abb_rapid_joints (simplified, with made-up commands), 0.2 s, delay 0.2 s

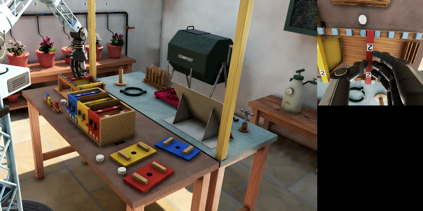R joints -10 58 -17 82 21 44 -68, 841 -9 167, 0 0 -100, 61 80 0, 8, tips 0 -17 176, 30 15 178, 0 14 178, -30 14 178. Torso joints 616. Base. Camera -967 -970 832, 90 20 -40, 25 -97 7
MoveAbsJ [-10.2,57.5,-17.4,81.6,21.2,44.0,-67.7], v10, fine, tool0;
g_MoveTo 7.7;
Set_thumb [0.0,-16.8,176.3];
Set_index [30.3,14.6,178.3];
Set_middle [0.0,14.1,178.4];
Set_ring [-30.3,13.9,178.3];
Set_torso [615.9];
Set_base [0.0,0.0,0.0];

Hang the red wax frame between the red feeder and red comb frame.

MoveAbsJ [-10.2,57.6,-17.4,81.6,21.2,44.0,-67.7], v10, fine, tool0;
g_MoveTo 0.0;
Set_thumb [0.0,-9.4,176.4];
Set_index [30.3,6.9,178.3];
Set_middle [0.0,6.3,178.4];
Set_ring [-30.3,6.4,178.3];
